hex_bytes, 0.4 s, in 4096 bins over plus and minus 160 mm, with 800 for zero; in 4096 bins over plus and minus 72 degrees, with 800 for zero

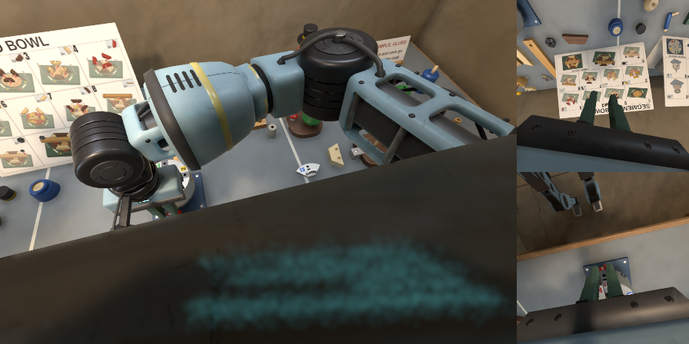R -183 435 162, 0 100 0, -96 0 -27, 13. L -476 225 243, -14 82 56, -98 -19 4, 21. Base. Head -15 60. Camera 541, 0 87 50, 100 0 0

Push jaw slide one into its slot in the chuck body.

78B8087FC800800800FF2800800800800800800CE3800800800800800
